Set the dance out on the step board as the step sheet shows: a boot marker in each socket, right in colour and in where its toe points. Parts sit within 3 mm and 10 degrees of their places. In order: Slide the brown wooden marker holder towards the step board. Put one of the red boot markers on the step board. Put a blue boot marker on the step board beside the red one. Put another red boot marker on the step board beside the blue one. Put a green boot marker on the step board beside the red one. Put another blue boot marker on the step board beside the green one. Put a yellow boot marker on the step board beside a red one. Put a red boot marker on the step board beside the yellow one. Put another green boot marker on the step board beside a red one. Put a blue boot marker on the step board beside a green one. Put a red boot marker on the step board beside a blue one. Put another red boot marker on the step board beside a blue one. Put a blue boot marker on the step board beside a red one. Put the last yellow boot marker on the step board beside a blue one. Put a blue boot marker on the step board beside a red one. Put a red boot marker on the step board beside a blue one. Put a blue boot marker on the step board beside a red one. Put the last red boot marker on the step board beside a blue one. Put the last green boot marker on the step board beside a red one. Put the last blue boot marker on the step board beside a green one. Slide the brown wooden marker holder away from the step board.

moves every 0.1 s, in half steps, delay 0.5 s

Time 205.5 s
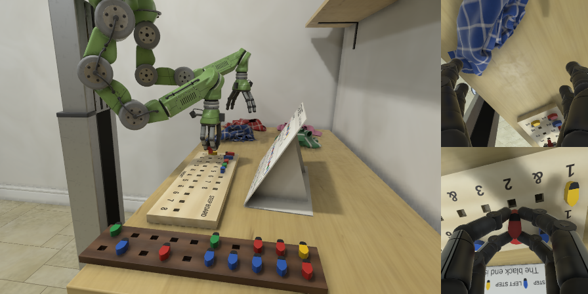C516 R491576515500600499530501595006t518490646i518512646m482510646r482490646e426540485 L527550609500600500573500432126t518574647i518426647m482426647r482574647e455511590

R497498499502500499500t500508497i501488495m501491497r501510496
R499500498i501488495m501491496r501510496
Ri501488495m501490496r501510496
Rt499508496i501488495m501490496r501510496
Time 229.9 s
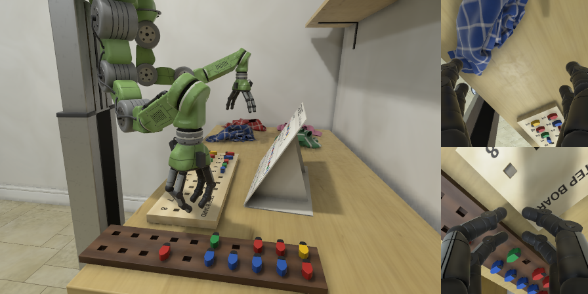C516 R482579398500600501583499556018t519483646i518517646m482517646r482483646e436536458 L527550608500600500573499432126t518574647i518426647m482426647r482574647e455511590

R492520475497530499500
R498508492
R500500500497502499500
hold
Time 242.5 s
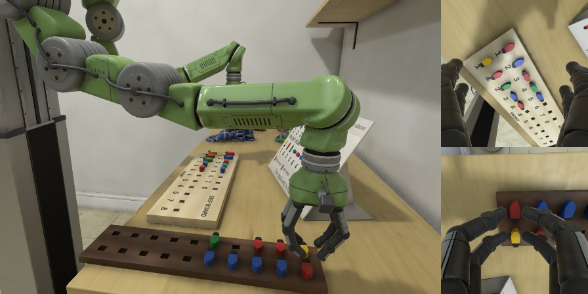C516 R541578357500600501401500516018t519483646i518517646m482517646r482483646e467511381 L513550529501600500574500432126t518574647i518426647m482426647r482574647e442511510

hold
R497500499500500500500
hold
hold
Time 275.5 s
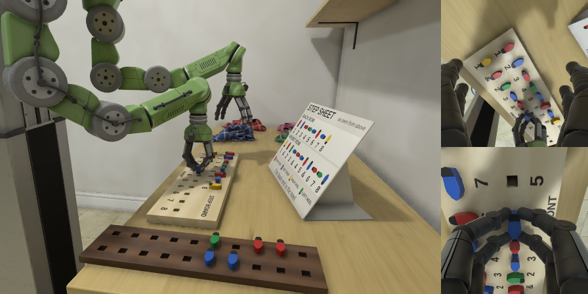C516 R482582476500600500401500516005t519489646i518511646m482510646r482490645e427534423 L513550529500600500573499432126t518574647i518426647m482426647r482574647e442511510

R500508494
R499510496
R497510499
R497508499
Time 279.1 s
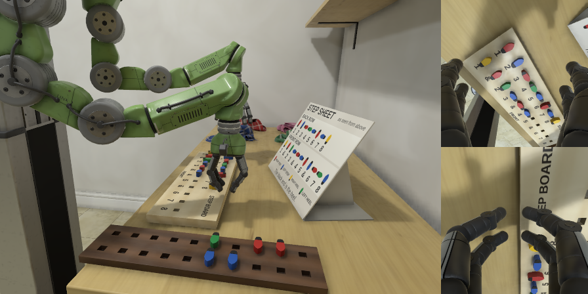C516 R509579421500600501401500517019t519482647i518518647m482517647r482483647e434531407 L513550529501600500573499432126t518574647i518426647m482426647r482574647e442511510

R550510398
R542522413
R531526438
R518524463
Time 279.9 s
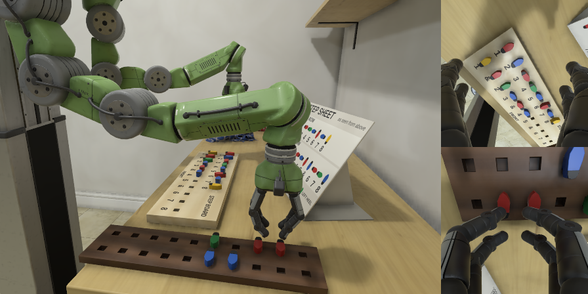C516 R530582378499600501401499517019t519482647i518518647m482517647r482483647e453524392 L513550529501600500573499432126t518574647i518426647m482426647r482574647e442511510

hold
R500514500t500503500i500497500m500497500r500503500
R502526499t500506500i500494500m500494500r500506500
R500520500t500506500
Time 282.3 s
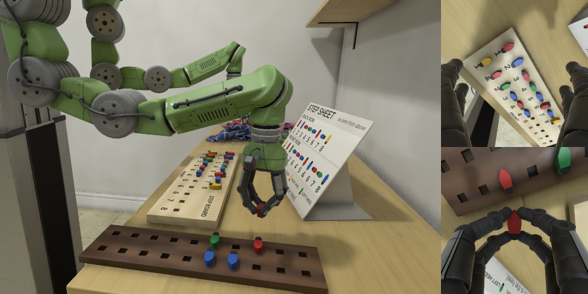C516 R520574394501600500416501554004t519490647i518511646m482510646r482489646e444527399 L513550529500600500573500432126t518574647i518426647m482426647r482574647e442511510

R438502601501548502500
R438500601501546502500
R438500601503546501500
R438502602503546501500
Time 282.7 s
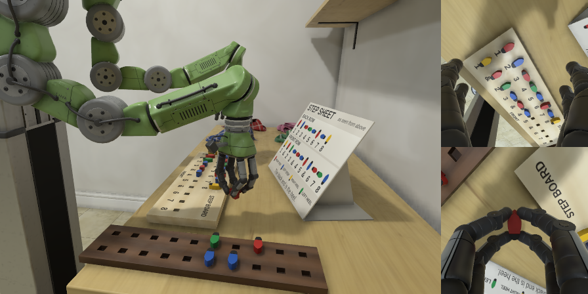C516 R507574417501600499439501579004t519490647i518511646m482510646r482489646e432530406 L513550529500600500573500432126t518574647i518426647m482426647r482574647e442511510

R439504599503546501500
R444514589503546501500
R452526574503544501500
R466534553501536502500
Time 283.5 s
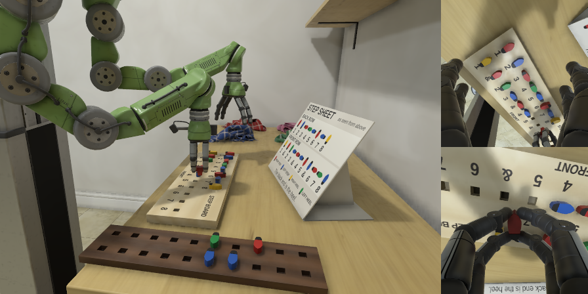C516 R482578459500600499505501600004t519490647i518511646m482510646r482489646e423538415 L513550529500600500573499432126t518574647i518426647m482426647r482574647e442511510

hold
hold
hold
hold
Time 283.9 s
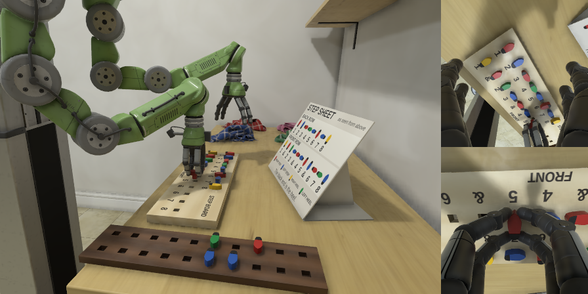C516 R480582463500600499517501599004t519490647i518511646m482510646r482489646e422541416 L513550529500600500573499432126t518574647i518426647m482426647r482574647e442511510

R499498496
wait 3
R499500498
R499502498
R499506496
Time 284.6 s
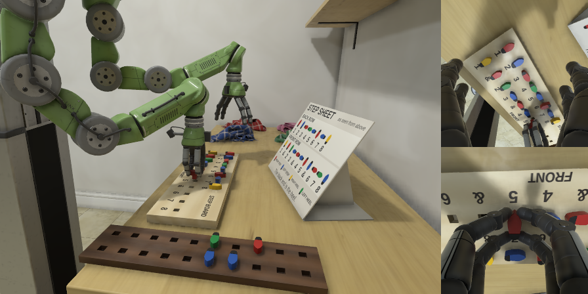C516 R480582463500600500516500599004t519490647i518511646m482510646r482489646e422541416 L513550529500600500573499432126t518574647i518426647m482426647r482574647e442511510

R499508496
R497510499
R497510499
R497510499
R497512499
R497510499
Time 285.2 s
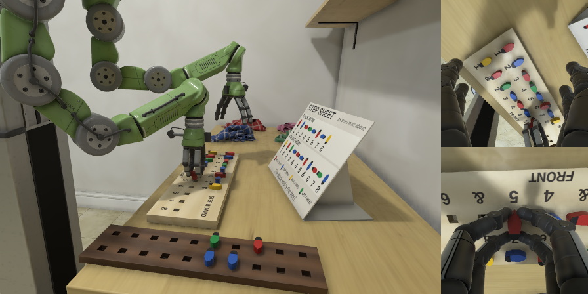C516 R480584463500600500516500599004t519490647i518511646m482510646r482489646e422541416 L513550529500600500573499432126t518574647i518426647m482426647r482574647e442511510

R497508499
hold
hold
R497500499t500509496i500487495m500487495r500514494
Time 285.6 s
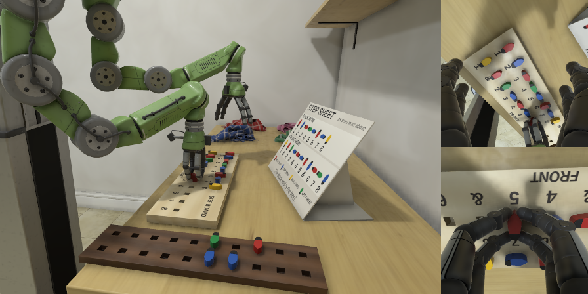C516 R480586463500600500516500599004t519490647i518511646m482510646r482489646e422542416 L513550529500600500573499432126t518574647i518426647m482426647r482574647e442511510

R497498499t500503498i500495498m500495498r500505498
Rt500499500i500501500m500501500r500499500
Rt500499500i500501500m500501500r500499500
Rt500499500i500502500m500501500r500498500
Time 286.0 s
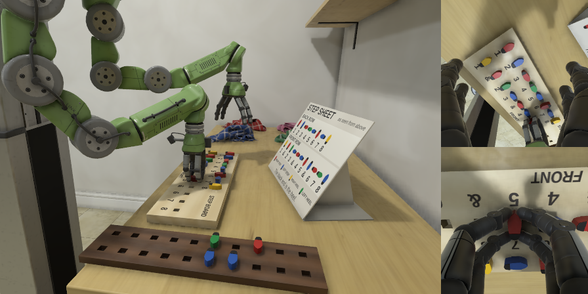C516 R480587463500600500516500599004t519490646i518511646m482510646r482489646e422543416 L513550529500600500573499432126t518574647i518426647m482426647r482574647e442511510

R497496499t500498500i500502500m500502500r500498500
R497486499t500495500i500505500m500505500r500495500
R499476496500498500500i500504500
R502468487500492500500r500498500
R506468473500484500500
R513474450500470500500
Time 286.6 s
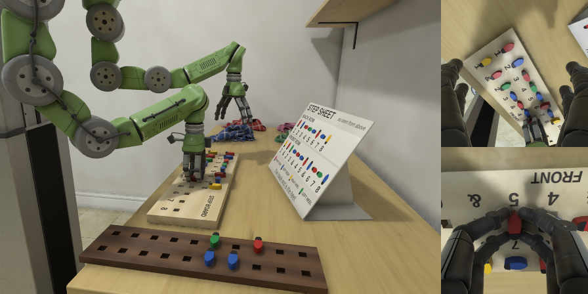C516 R480587463500600500516500599009t519488647i518513647m482513647r482487647e422543416 L513550529500600500573499432126t518574647i518426647m482426647r482574647e442511510

R519480427500458500500
R525490406500454500500
R529498392500454500500
R529500386498454501500
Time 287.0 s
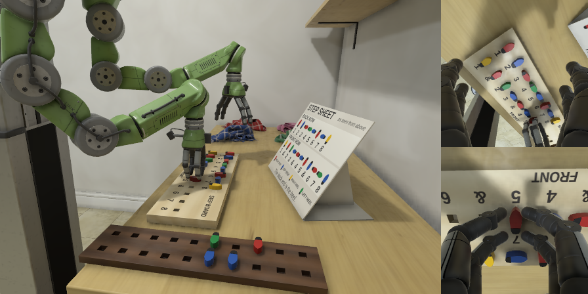C516 R480582461500600500512500599018t519483647i518517647m482517647r482483647e422540415 L513550530500600500573499432126t518574647i518426647m482426647r482574647e442511510

R529500386497454499500
R530500388497454499500
R531498387497454499500
R531498387498454501500
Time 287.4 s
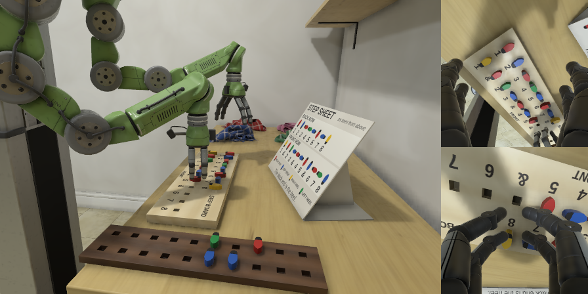C516 R485578444500600501481499598018t519483647i518517647m482517647r482483647e419538408 L513550529500600500573499432126t518574647i518426647m482426647r482574647e442511510

R531500385497454499500
R531500385499454498500
R531500385497452499500
R531498385497452499500
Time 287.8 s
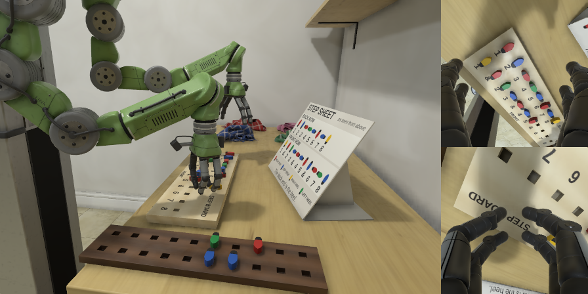C516 R492578419500600501448499586018t519483647i518517647m482517647r482483647e419536404 L513550529500600500573499432126t518574647i518426647m482426647r482574647e442511510

R530500388497454499500
R526512402497454499500
R523526419497456499500
R515528443499466498500
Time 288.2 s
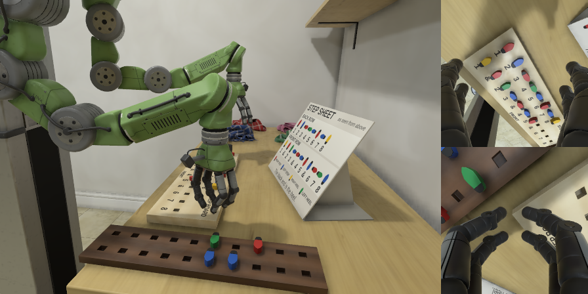C516 R499579394500600501422499562018t519483647i518517647m482517647r482483647e425532399 L513550529500600500573499432126t518574647i518426647m482426647r482574647e442511510

R509524463499478498500
R503514482497490499500
hold
hold
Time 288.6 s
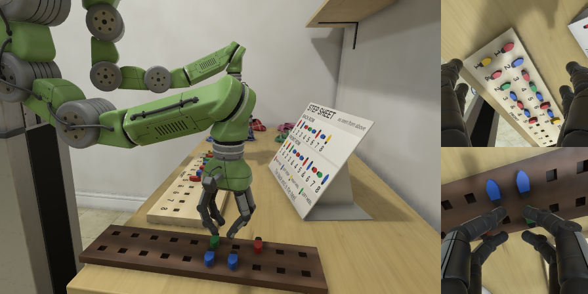C516 R505581371499600501405499531018t519483647i518517647m482517647r482483647e433530392 L513550529500600500573499432126t518574647i518426647m482426647r482574647e442511510

R499500503499500498500
hold
hold
R499512498t500503500i500497500m500497500r500503500
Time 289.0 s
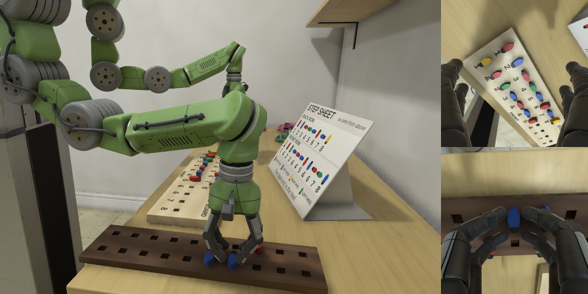C516 R507585364499600500401499517018t519483647i518517647m482517647r482483647e434530390 L513550529500600500573500432126t518574647i518426647m482426647r482574647e442511510

R499522498t500506500i500495500m500495500r500505500
R499516498i500495500m500495500r500505500
R499506498t500506500i500495500m500494500r500505500
Rt500505500i500495500m500494500r500506500
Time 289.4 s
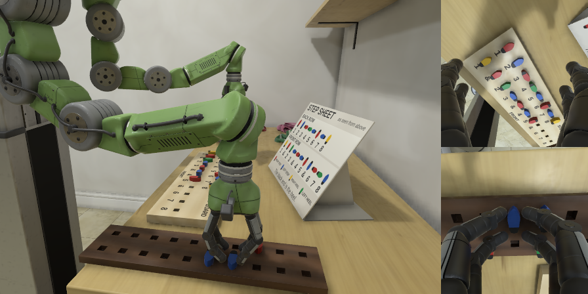C516 R507585364500600500401500517018t519483647i518517647m482517647r482483647e434530390 L513550529500600500573499432126t518574647i518426647m482426647r482574647e442511510

Rt500501499i500498499m500498499r500502499
Rt500505497i500492496m500491496r500508496
R498498501t500509495i500486493m500485493r500514493
R498486501t499512495i500483493m500482492r500518492
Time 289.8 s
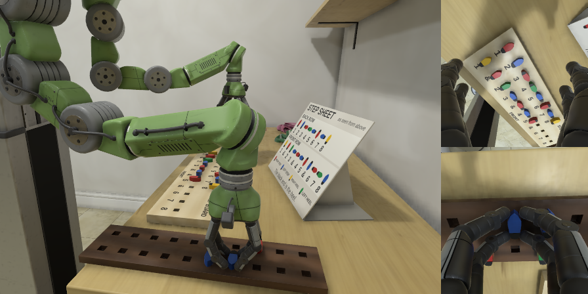C516 R507589364500600500401500517008t519489647i518513647m482513647r482487647e434531390 L513550529500600500573500432126t518574647i518426647m482426647r482574647e442511510

R498470501i500484493r500517492
R498456501i500485493
R497448503t500507497i500490496m500488495r500512495
R493454513500508500500i500489495m500487494
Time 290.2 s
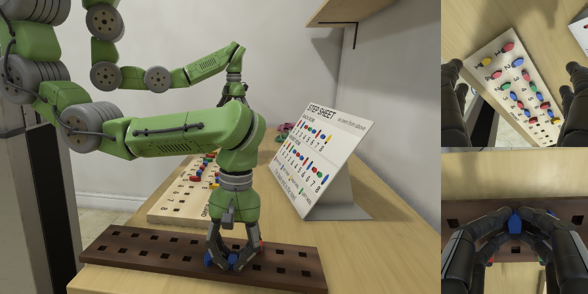C516 R507589364500600500401500517005t519490646i518511646m482512647r482489647e434531390 L513550529500600500573499432126t518574647i518426647m482426647r482574647e442511510

R489464526500520500500t500509496i500487494m500485493r500514494
R482476550501534502500i500485494m500484493r500516493
R474484571501546502500t499510495i500485493m500483492r500517492
R466494592501550502500
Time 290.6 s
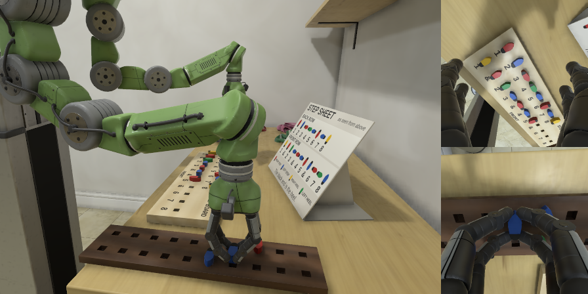C516 R507582364500600500401500517003t519491646i518510646m482511647r482489646e434528390 L513550529500600500573500432126t518574647i518426647m482426647r482574647e442511510

R461498609501552502500
R458500614500554500500
R458500614502554499500
R458500614503552501500
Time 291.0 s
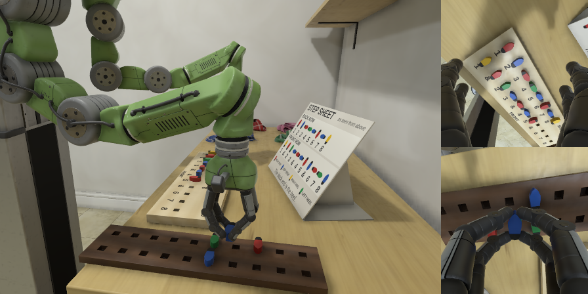C516 R504575372500600500407501536003t519491646i518510646m482511647r482489646e430529394 L513550529500600500573500432126t518574647i518426647m482426647r482574647e442511510

R458502614503552501500
R458502614503552501500e480502515 Le502502499
R458500614503552501500e486498515
R460500613503552501500e494500514
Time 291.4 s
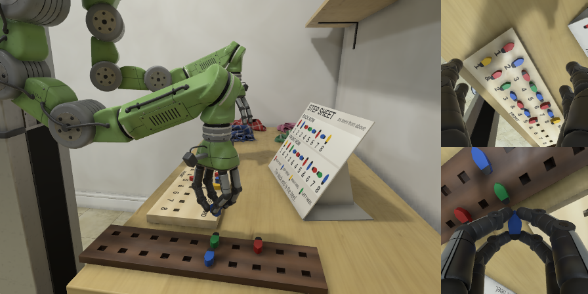C516 R497574393501600499425501566003t519491646i518510646m482511646r482489646e422532400 L513550529500600500573500432126t518574647i518426647m482426647r482574647e442511510

R460504611503552501500e501502516
R464514599503554501500e504506518
R471526581502550499500
R479534559502538499500
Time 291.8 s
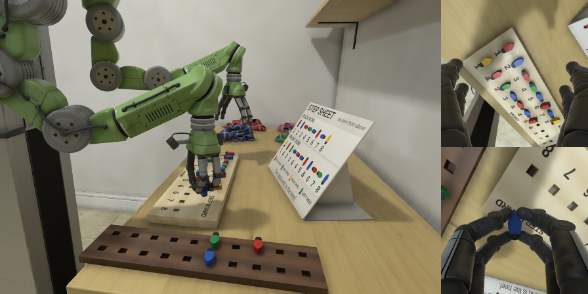C516 R488574421501600499461501592003t519491646i518510646m482511646r482489646e415534404 L513550529500600500573500432126t518574647i518426647m482426647r482574647e442511510

R486536536503526501500
R491524518503514501500
hold
Rt500508497i500488495m500486494r500514494
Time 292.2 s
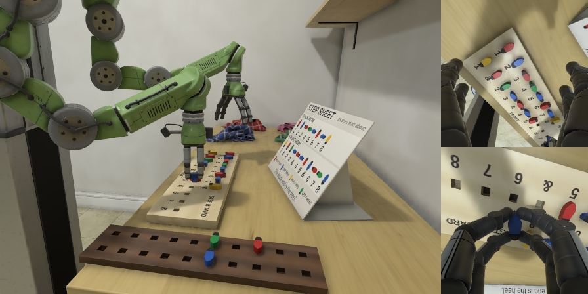C516 R480576444500600499500501600003t519491646i518510646m482511646r482489646e415536408 L513550529500600500573499432126t518574647i518426647m482426647r482574647e442512510

Rt500507497i500490496m500488495r500512495
hold
R501500496
R501502496
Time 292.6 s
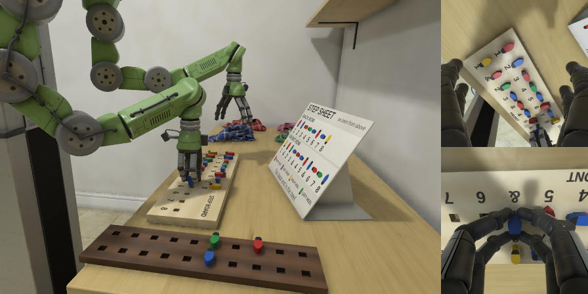C516 R478583451500600499516501599003t519491646i518510646m482511646r482489646e416539409 L513550529500600500573499432126t518574647i518426647m482426647r482574647e442512510

R499506498
R499510498
R499510498
R497510499
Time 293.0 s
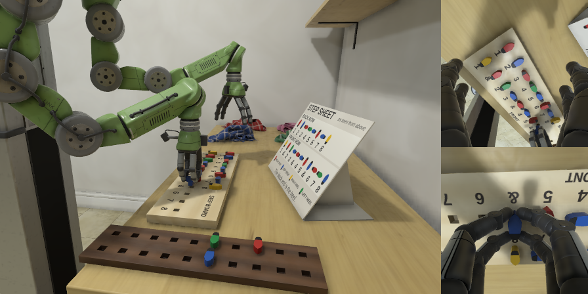C516 R477583451500600500516500599003t519491646i518510646m482511647r482489646e416539409 L513550529500600500573499432126t518574647i518426647m482426647r482574647e442512510

R497510499
R497510499
R497510499
hold
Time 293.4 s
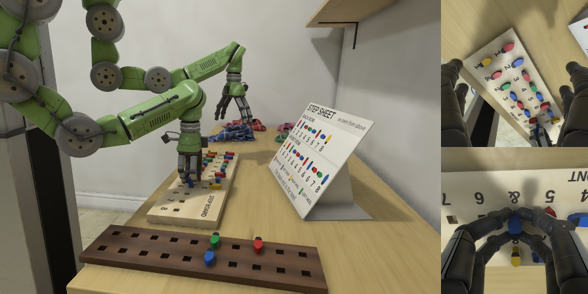C516 R478584450500600500516500599003t519491646i518510646m482511647r482489646e416540409 L513550529500600500573499432126t518574647i518426647m482426647r482574647e442512510

hold
hold
hold
Rt499506498i500491497m500489496r500510496
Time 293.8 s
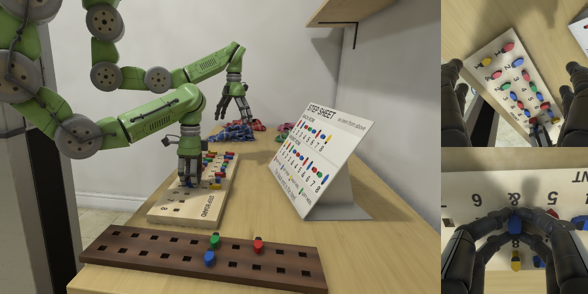C516 R478587450500600500516500599003t519491646i518510646m482511647r482489646e415541409 L513550529500600500573499432126t518574647i518426647m482426647r482574647e442512510

R499498498t500502499i500497499m500496499r500504499
Rt500499500i500501500m500501500r500499500
Rt500499500m500501500r500499500
Rt500498500i500502500m500502500r500498500
R497498499t500498500i500502500m500502500r500498500
R497488499t500494500i500505500m500505500r500495500
R499474498502498499500i500504500m500504500r500497500
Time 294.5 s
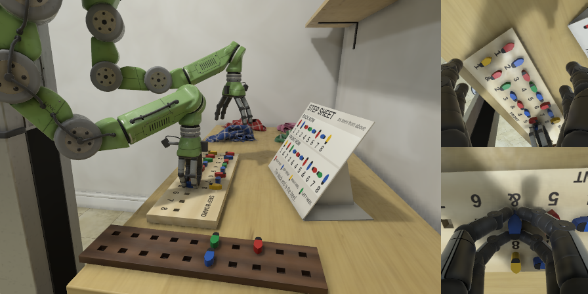C516 R478587450500600500516500599005t519490647i518511647m482512647r482488647e415541409 L513550529500600500573499432126t518574647i518426647m482426647r482574647e442512510

R505468488502492499500m500502500
R511468476500482500500t499499500
R522474457500466500500
R535482439500454500500
R546490420498448501500
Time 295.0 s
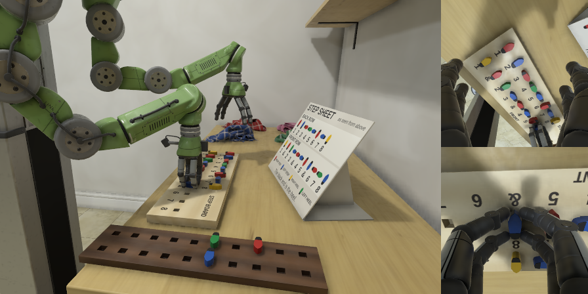C516 R478586450500600500516500599012t519486647i518514647m482515647r482485647e415541409 L513550529500600500573499432126t518574647i518426647m482426647r482574647e442512510

R553496408497448499500
R555498401499448498500
R553498403499448498500
R555498403499448498500
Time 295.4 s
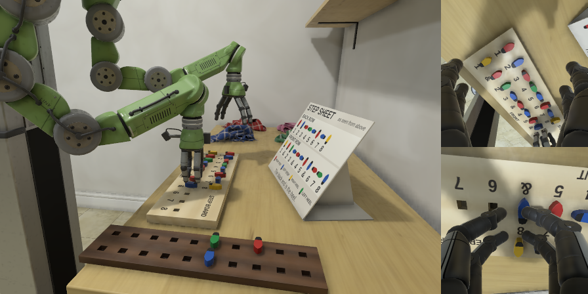C516 R482579443500600501496499600018t518483647i518517647m482517647r482483647e417537407 L513550529500600500573499432126t518574647i518426647m482426647r482574647e442512510

R555500403497448499500
R555500403497448499500
R555498403499448498500
R555498403499446498500
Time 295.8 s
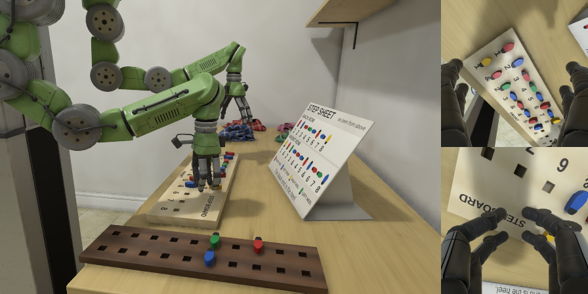C516 R493578423500600501458499591018t518483647i518517647m482517647r482483647e421533405 L513550529500600500573499432126t518574647i518426647m482426647r482574647e442512510

R554500405497446497500
R549512415497448497500
R540524429499450498500
R527528452499462498500
